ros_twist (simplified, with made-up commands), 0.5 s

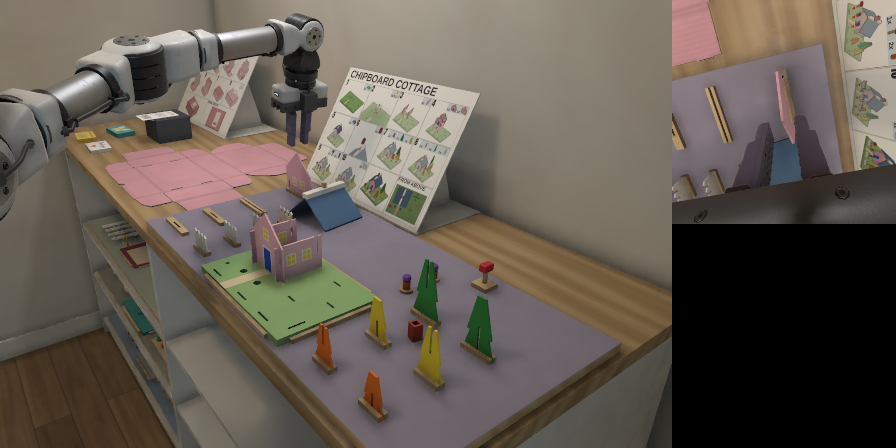R 861 342 152, -1 14 -99, 100 1 -1, 22. Base. Camera 270 -667 481, 51 75 -42, 82 -57 -1

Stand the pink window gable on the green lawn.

twist: {linear: {x: 0.001, y: 0.000, z: -0.011}, angular: {x: 0.00, y: 0.00, z: 0.00}}
gripper: {position: 0.022}
cmd_vel: {linear: {x: 0.000, y: 0.000}, angular: {z: 0.000}}
